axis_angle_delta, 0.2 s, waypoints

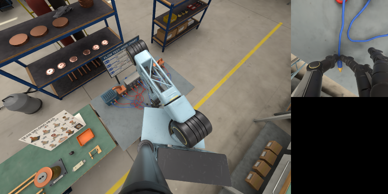R 329 127 45, 1 -4 -100, 100 -2 1, 0, tips 0 -13 177, 30 94 176, 0 10 179, -30 94 177. Base. Head 5 68. Camera -3 209 1174, 38 4 -92, 9 -100 0

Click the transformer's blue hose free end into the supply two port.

position: 1.1 -1.8 0.0; rotation: -0.37 -0.03 0.93 2.8; thumb: 0.0 1.8 -0.8; index: 0.0 0.0 0.0; middle: 0.0 -2.5 -1.3; ring: 0.0 -0.1 0.0
base: 0.0 0.0 0.0
head: -0.1 -0.1
